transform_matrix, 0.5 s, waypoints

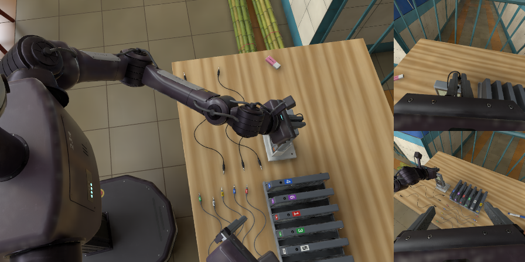R 444 -231 483, 61 31 -73, 48 -88 3, 110. L 686 63 256, 82 3 -57, 3 -100 0, 6. Base. Camera 319 -222 1141, 8 35 -93, 97 -23 0
right matrix: 0.635 0.477 0.608 0.444 0.367 -0.878 0.306 -0.231 0.680 0.029 -0.732 0.483; gripper: 0.110
left matrix: 0.569 0.032 0.822 0.686 0.015 -0.999 0.028 0.063 0.823 -0.003 -0.569 0.256; gripper: 0.006
base: 0.000 0.000 0.000

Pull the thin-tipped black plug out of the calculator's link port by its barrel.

right matrix: 0.634 0.477 0.609 0.444 0.367 -0.878 0.306 -0.230 0.681 0.030 -0.732 0.483
left matrix: 0.631 0.076 0.772 0.700 0.050 -0.997 0.057 0.158 0.774 0.003 -0.633 0.243; gripper: 0.000
